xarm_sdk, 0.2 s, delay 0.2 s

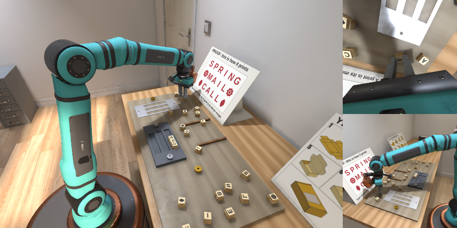R 562 436 867, 0 0 -100, -72 69 0, 19. Camera 424 -503 1419, 6 81 -58, 100 -9 -2
arm.set_servo_cartesian([562.0, 435.8, 867.4, 179.7, 0.1, -133.6])
arm.set_gripper_position(147)

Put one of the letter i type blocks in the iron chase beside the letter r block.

arm.set_servo_cartesian([552.4, 407.6, 914.8, 179.7, 0.0, -144.7])
arm.set_gripper_position(101)
